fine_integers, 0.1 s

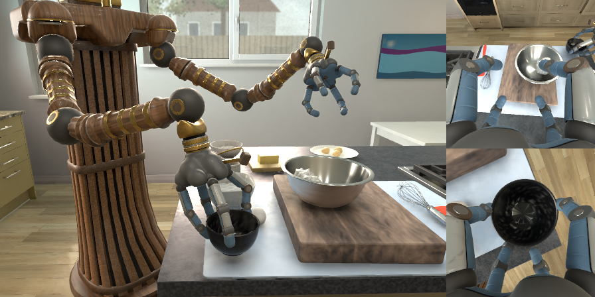R 933 -208 71, 29 4 -96, -38 -91 -16, 84, tips 0 -79 178, 95 5 180, -2 25 186, -22 -2 185. L 949 297 312, 62 -49 -61, -14 -84 53, 109, tips 0 65 179, 64 0 179, 0 -64 179, -65 0 179. Camera 1385 -636 435, -68 68 -28, 71 71 0
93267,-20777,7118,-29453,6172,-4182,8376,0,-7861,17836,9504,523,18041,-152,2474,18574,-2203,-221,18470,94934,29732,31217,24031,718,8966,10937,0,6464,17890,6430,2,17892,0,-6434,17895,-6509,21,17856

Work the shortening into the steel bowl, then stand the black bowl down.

93265,-20711,6957,-29392,6174,-4168,6896,0,-6618,17845,8179,118,18259,-55,1443,18156,-1091,-471,18006,94918,29749,31222,24028,717,8983,10961,0,6458,17893,6459,2,17896,0,-6552,17887,-6478,11,17851
